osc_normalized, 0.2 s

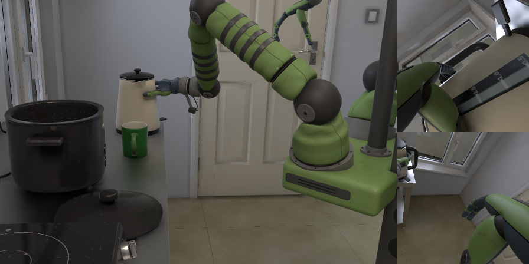R 395 -224 1218, 0 0 -100, 100 0 0, 118, tips 15 -28 141, 23 110 144, 6 110 144. L 731 242 1051, 43 90 0, -90 43 0, 118, tips 15 36 136, 23 -115 141, 6 -114 142. Camera -448 1327 1407, 61 -73 -30, -76 -64 2

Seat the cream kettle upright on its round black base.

[0.000, 0.000, 0.000, 0.000, 0.000, 0.000, -1.00, 0.000, 0.000, 0.000, 0.000, 0.000, 0.000, 0.000, 0.000, 0.000, 0.000, 0.000, 0.000, 0.000, 0.000, 0.000, -0.56, -0.006, -0.109, 0.033, -0.001, 0.085, 0.002, 0.000, 0.047, -0.002]
